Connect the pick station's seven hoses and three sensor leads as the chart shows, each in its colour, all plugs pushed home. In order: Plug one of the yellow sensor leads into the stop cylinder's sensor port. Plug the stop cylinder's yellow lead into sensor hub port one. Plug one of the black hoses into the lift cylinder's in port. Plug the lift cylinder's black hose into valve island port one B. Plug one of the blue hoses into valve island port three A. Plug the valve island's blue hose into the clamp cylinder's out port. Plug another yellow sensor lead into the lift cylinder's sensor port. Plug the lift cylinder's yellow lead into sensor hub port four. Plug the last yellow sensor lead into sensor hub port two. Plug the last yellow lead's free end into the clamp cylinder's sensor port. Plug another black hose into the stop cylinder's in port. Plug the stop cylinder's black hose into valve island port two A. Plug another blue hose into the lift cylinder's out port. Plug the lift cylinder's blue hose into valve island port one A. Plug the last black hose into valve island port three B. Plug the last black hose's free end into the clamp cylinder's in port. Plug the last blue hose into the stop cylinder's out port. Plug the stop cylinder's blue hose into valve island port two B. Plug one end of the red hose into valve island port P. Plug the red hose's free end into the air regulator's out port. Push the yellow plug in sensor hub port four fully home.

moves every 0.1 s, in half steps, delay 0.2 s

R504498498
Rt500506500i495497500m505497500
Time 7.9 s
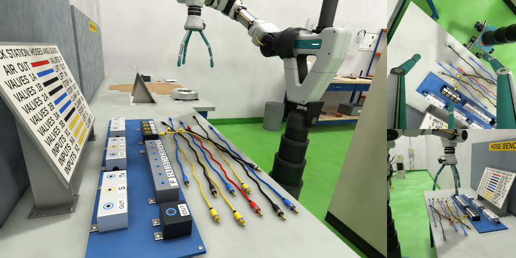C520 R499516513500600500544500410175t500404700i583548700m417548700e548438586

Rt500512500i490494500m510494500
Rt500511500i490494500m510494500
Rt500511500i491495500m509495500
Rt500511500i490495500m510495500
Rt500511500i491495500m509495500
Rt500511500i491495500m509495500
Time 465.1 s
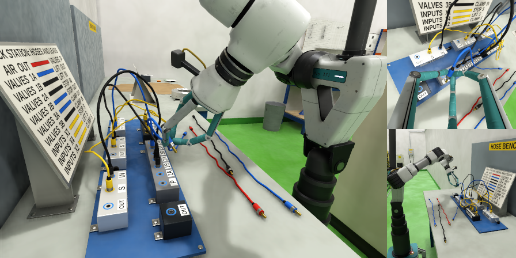C520 R488549360449575543564499577006t500485699i505505696m498506696e532470414

R380550606515514517500e446556533
R378548606509514511500e450546541
R383544594506512506500
R392544576e450562539
R411544553502504502500e458566530
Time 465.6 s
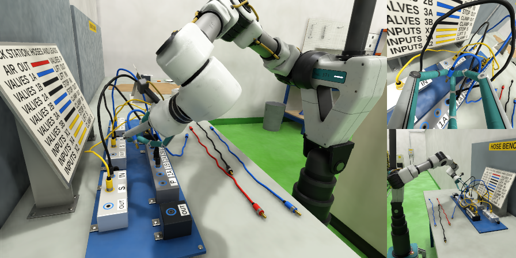C520 R464558381442556559571499571006t500485699i505505696m498506696e525479417

R432540536
R455528522i475484486
R477514509
hold
hold
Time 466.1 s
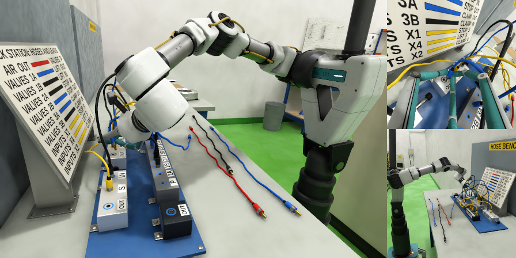C520 R446567392443554562574499568006t500485699i505505696m497506696e518489423

hold
hold
hold
hold
hold
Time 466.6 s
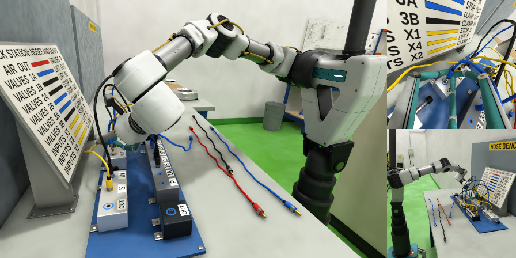C520 R445568393443554562573500568006t500485698i504506696m497506696e518490423

hold
hold
hold
hold
hold
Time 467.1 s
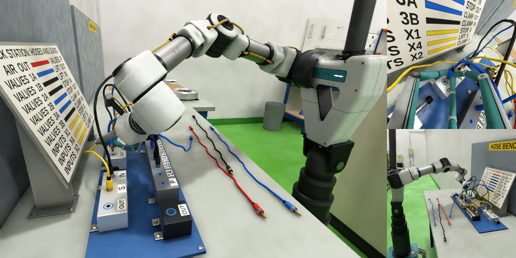C520 R445568393443554562573500568006t500485698i504506696m497506696e518490423

hold
hold
hold
hold
hold
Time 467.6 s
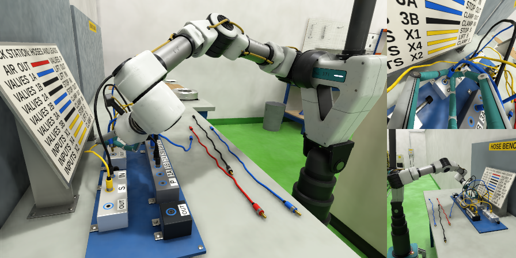C520 R445568393443554562573500568006t500485698i504506696m496506696e518490423

hold
hold
hold
hold
hold
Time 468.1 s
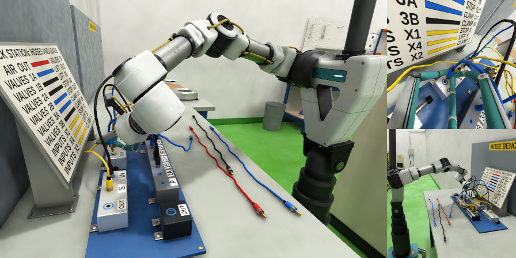C520 R445568393443554562573500568006t500485698i504506696m496506696e518490423

hold
hold
hold
hold
hold
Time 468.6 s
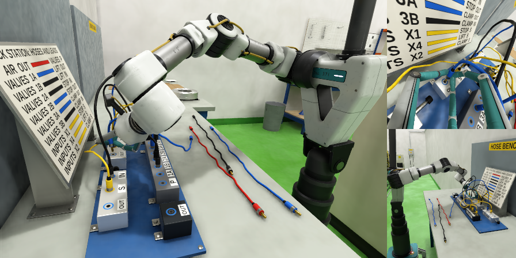C520 R445568393443554562573500568006t500485698i504506696m496506696e518490423

hold
hold
hold
hold
hold
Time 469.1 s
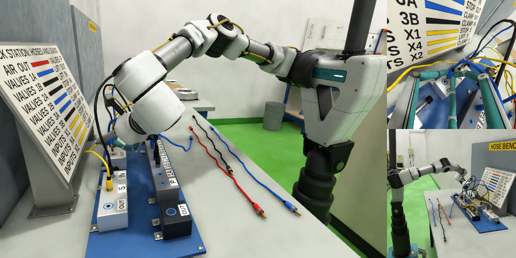C520 R445568393443554562573500568006t500485698i504506696m496506696e517490423

hold
hold
hold
hold
hold
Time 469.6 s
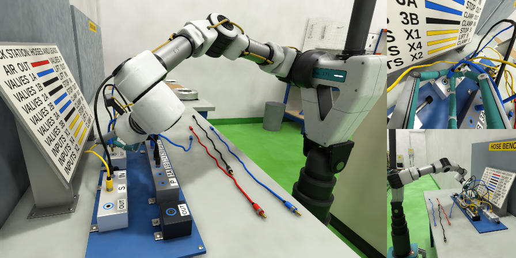C520 R445568393443554562573500568006t500485698i504506696m496506696e518490423

hold
hold
hold
hold
hold
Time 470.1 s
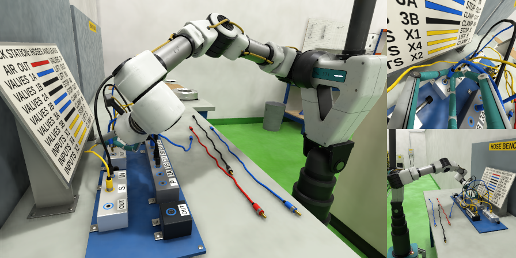C520 R445568393443554562573500568006t500485698i504506696m496506696e518490423

hold
hold
hold
hold
R502502502496500500500
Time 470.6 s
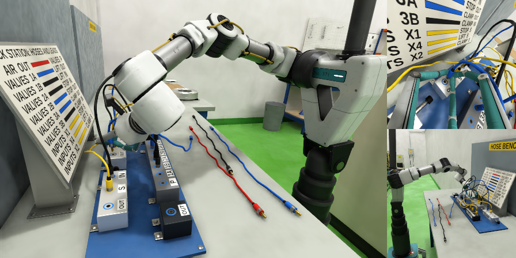C520 R445568393443554562573500568006t500485698i503506696m496506696e518490423

R502506504492500500500
R502508504490500499500
R502506504490500499500
R502504502492500500500
hold
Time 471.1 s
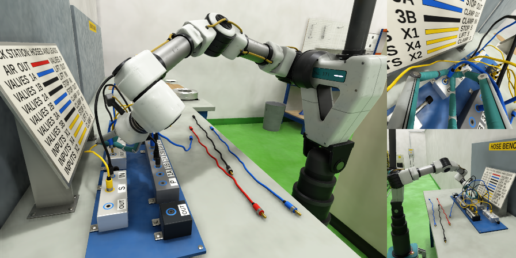C520 R444569393443556560573502568006t500485698i503506696m496506696e517489425

hold
hold
hold
hold
R502498500502500500500
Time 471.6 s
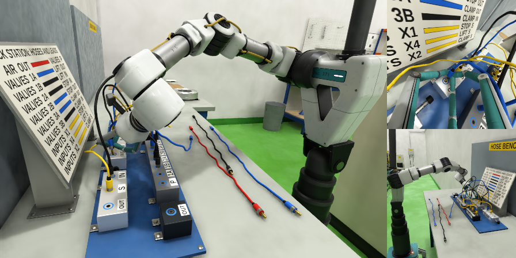C520 R444570394443558558573504568006t500485698i503506696m496506696e516489427

R502500500
R502502500504500498500
R502504502
hold
R502502502
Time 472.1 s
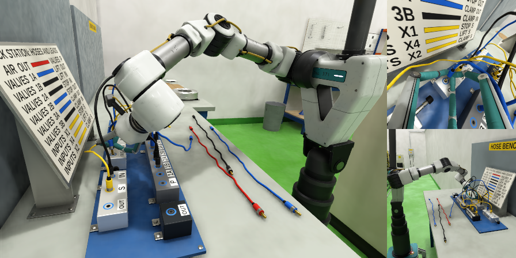C520 R444570394443558559573503568006t500485698i503506696m496506696e516489426

R502502500
R504502498
R504504498
R504502496
R504502498
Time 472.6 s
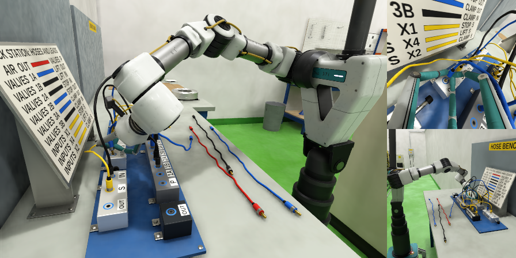C520 R444571394444557559574502568006t500485698i503506696m496506696e516490426

hold
hold
hold
R506500496t500526490i478483488m522483487
R508500492t500524491i481485490m519485489
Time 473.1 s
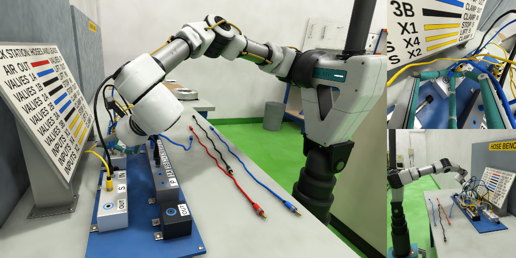C520 R444571394444557559574502568006t500485698i503506696m496506696e516491425

R511500489t500522492i483486491m517486491
R513502489t500521493i485487492m515487492
Rt500520493i486488493m514488492
Rt500519494m514488493
R506502496i487489494m513489493
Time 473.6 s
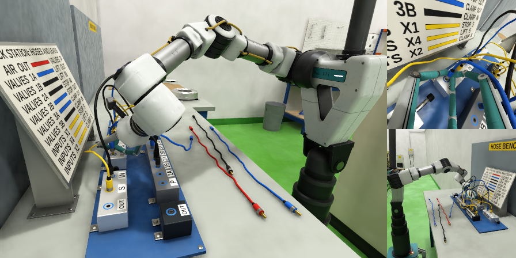C520 R445571393444557560574502568006t500485699i504506696m496506697e516491425

R506502496t500519494
hold
Ri487489494
Rm512489494
Rt500518494
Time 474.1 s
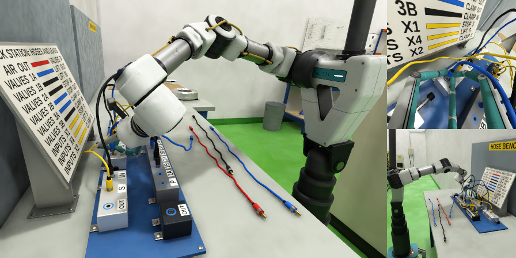C520 R446571392444557560574502568007t500485699i504506696m496506697e517491424

R504502496498498498500t500526490i479484488m521484488
R504504496494498496500t500528489i476482487m524482486
R506504496490500491500m524482486
R506506496489500489500t500528489i475482487m524482486
R506508496489500487500i475482486
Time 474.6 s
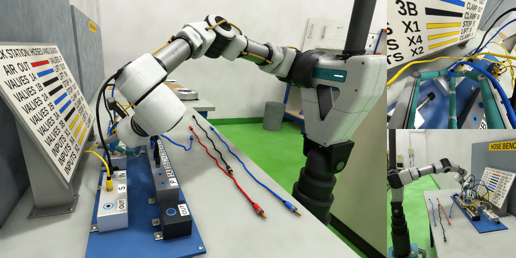C520 R446571392444558558573503568006t500485699i504506696m497506697e516491425

R506510496489498487500
R506508496491498489500
hold
hold
hold
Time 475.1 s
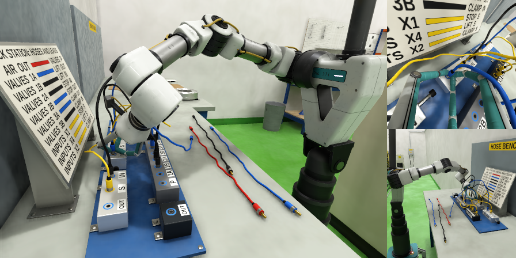C520 R446573392448566554573503568006t500486699i504506696m497506697e515490429

hold
R504500498t500527489i477483487m522483487
R504496498498500498500t500517494i487489494m512489494
R502486498492500492500t500504499i503498501m496498501
R498474498487498483500t500497501i511502503m489502503
R492460502480494471500i512502503
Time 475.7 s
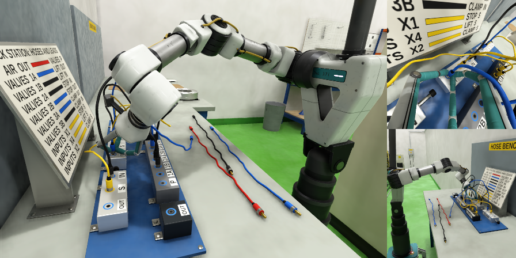C520 R446573392448567553573503568007t500485699i504506697m496506697e514489430

R490452503474488463500t500498500i511501502m492503501
R492460506476476459500i507501501m497501500
R494472508482464459500
R496484506488456459500i504501500
R498490506492452462500i502501500
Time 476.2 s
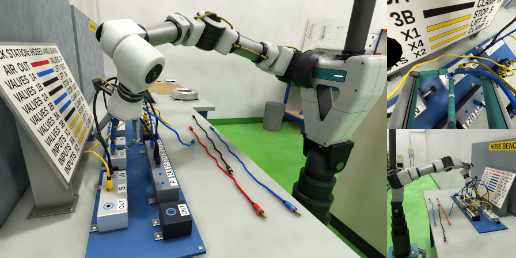C520 R445568391461583539568497574023t500482699i517508700m485509699e511486440

R498496502494456464500i501501500
R498496502498460468500i500501500
R498496500499468474500i499500500
R500498500501476480500
R500498500501484488500i498499499
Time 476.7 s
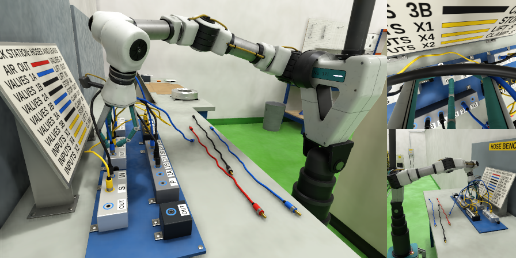C520 R445567391474593525540487591024t500482699i518510700m485509699e508487450

hold
hold
Ri499500500
hold
hold
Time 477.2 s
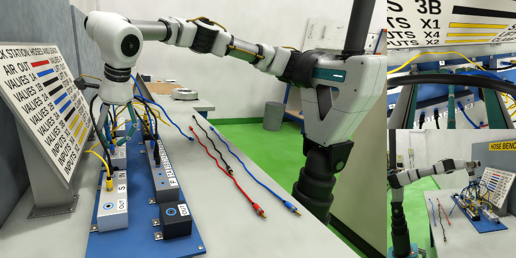C520 R445567391479595523531484594023t500482699i516509699m485509699e508489451

hold
R500498500i500499500
R498498502500502500500t500502500i498498500m502499500
Rt500504500i497498500m504498500
Rt500504500i496498500m504498500
Rt500504500i496498500m504498500
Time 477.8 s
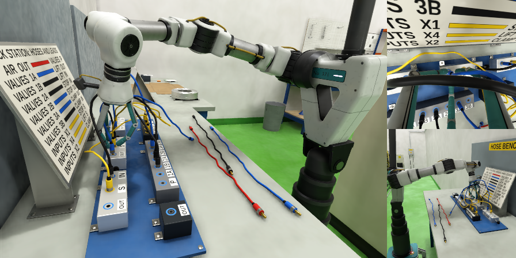C520 R444567392479595523531485594021t500483699i515508699m485508699e508489450

Rt500504500i497498500m504498500
Rt500499500i497498500m504498500
Rt500499500i497498500m500499500
Ri496498500m499500500
Rt500508497i492495496m510495496
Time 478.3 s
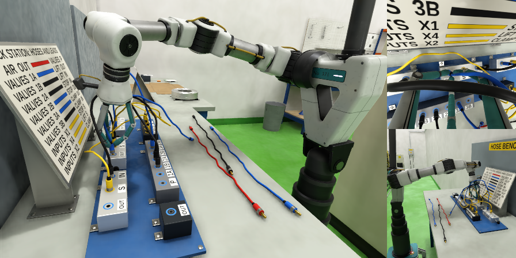C520 R444567392479595523532485594010t500487700i509506699m490506700e508489450

Rt500523491i474485486m529484486
Rt500534484i461477475m542476475
R502498500t500529486i464479478m536478478
R502498500500500500500t500529487m537477478
R502498500t500529487i463478477m538477477
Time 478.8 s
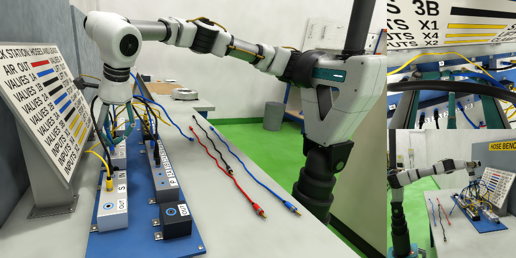C520 R444567392479595523532485594003t500491698i506504698m494505698e508489450

R504498498t500530486i462478476m539476476
R506502498t500531485i461477474m540476474
R504506500t500532484i460476473m541475473
R504506500t500533484i459476472m542474472
R502506502t500534483i458475471m542473471
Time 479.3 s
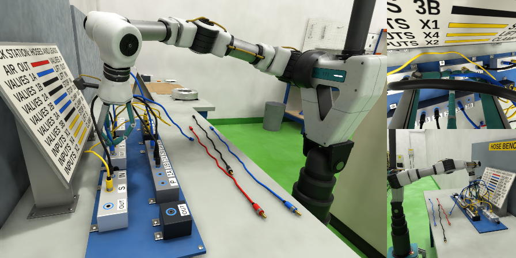C520 R445567391479595523532485594002t500491697i506504698m495505698e508489450

Rt500535483i457474470m543473470
hold
hold
R500506504
hold
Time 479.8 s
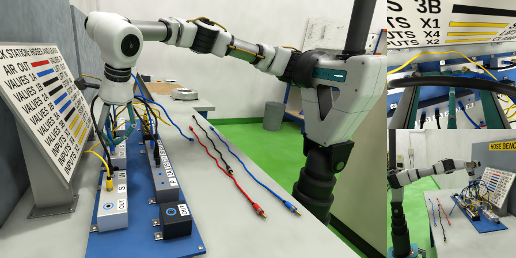C520 R445567391479595522532485594002t500492697i506504698m495505698e508489451

R502510506
R502514506
R502516506
R500520504
R500524504
R500526504
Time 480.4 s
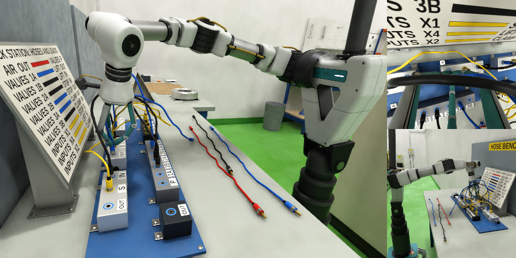C520 R445567391479595522532486594002t500492697i506504698m495505698e507489451

R500530506
R500532506
hold
hold
R500518506
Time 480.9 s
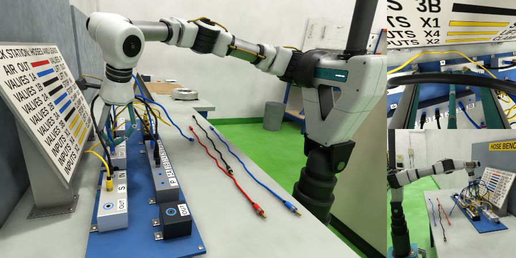C520 R445568391478595522532486594002t500492697i506504698m496506698e507490451

R500506506
R498504508
R497504510
R499508510
R500514508
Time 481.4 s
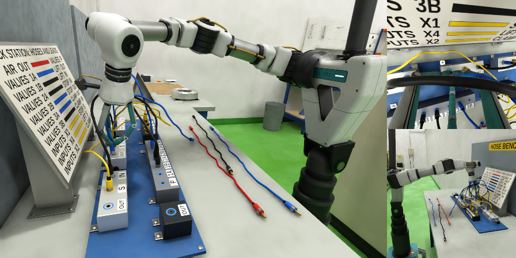C520 R445567391479595522532486594002t500492697i506504698m495505698e507489451

R502518506
R500522506
R500526506
R500528508
R500532508
